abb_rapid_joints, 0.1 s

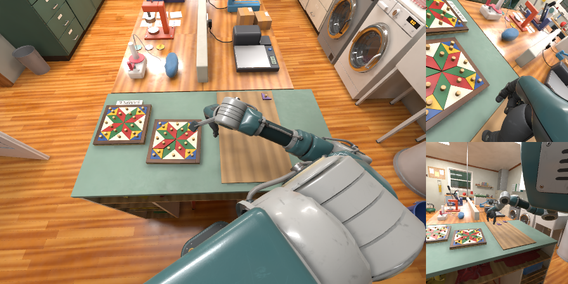R joints 1 49 -17 129 21 -80 48, 438 -235 134, 0 0 -100, 99 -16 0, 35, tips 15 12 125, 15 81 125, 6 43 74, -9 41 65, -21 39 59. Torso joints 851. Base. Head -32 60. Camera 109 -39 695, 42 -26 -87, -52 -85 0
MoveAbsJ [0.7,49.4,-17.1,128.8,21.0,-79.5,48.2], vmax, fine, tool0;
g_MoveTo 35.2;
Set_thumb [15.0,12.1,124.5];
Set_index [15.2,81.4,125.5];
Set_middle [6.1,43.3,74.3];
Set_ring [-9.5,40.7,65.5];
Set_little [-21.2,39.1,59.3];
Set_torso [850.7];
Set_base [0.0,0.0,0.0];
Set_head [-31.6,60.3];

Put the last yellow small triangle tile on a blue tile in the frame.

MoveAbsJ [-9.8,58.5,-5.9,130.0,28.6,-72.5,48.0], vmax, fine, tool0;
g_MoveTo 35.5;
Set_thumb [15.0,11.9,124.5];
Set_index [15.3,81.6,125.5];
Set_middle [6.1,43.2,73.5];
Set_ring [-9.5,40.7,64.7];
Set_little [-21.1,39.1,59.3];
Set_base [0.1,0.1,0.0];
